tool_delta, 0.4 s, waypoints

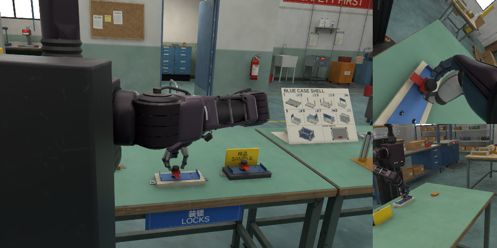R -13 444 917, 1 100 0, -97 1 -24, 32, tips 13 17 105, 19 62 105, 6 62 105, -8 33 56, -18 33 50. Base. Camera 504, 2 30 95, 100 -5 0

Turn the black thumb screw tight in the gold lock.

R500502501500500411499t500500500i500500500m500500500r500500499l500500500 B500500500
